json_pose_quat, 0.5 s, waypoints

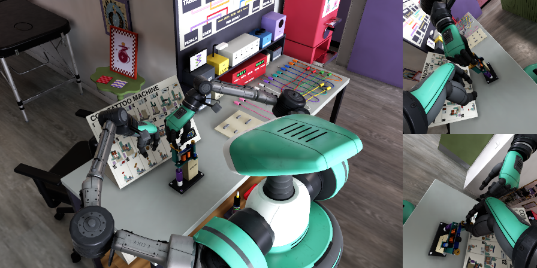R 464 -74 1112, 1 4 -100, 19 98 4, 3, tips 12 34 125, 18 59 126, 6 44 72, -10 41 64, -21 41 57. L 488 36 1141, 0 0 -100, -9 100 0, 12, tips 15 -28 124, 15 -66 126, 7 -43 74, -10 -41 66, -21 -39 59. Base. Camera -223 566 1950, 51 -56 -65, -74 -67 0
{"right": {"position": [0.464, -0.074, 1.112], "rotation": [0.005, 0.095, 0.995, 0.022], "gripper": 0.003, "thumb": [0.012, 0.034, 0.125], "index": [0.018, 0.059, 0.126], "middle": [0.006, 0.044, 0.072], "ring": [-0.010, 0.041, 0.064], "little": [-0.021, 0.041, 0.057]}, "left": {"position": [0.488, 0.036, 1.141], "rotation": [0.001, 0.043, -0.999, 0.000], "gripper": 0.012, "thumb": [0.015, -0.028, 0.124], "index": [0.015, -0.066, 0.126], "middle": [0.007, -0.043, 0.074], "ring": [-0.010, -0.041, 0.066], "little": [-0.021, -0.039, 0.059]}, "base": [0.000, 0.000, 0.000]}

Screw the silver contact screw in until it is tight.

{"right": {"gripper": 0.010, "thumb": [0.015, 0.029, 0.124], "index": [0.015, 0.065, 0.126], "middle": [0.006, 0.044, 0.071]}, "left": {"position": [0.487, 0.036, 1.141]}}
